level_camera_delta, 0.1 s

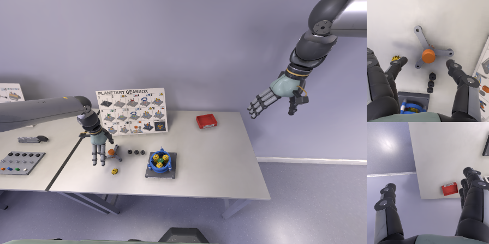R 337 351 384, 0 100 0, -100 0 2, 126, tips 0 -75 145, 23 74 147, 0 74 147, -23 74 147. L -424 664 418, 0 100 -4, 3 4 100, 79, tips 0 47 149, 23 -100 131, 0 -49 150, -23 -102 129. Base. Camera 748, 0 73 68, 100 0 0

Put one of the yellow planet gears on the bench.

R500500500i500500500m500500500 L500500500500500500547t500528496i500497497m500476496r500500500 B500500500
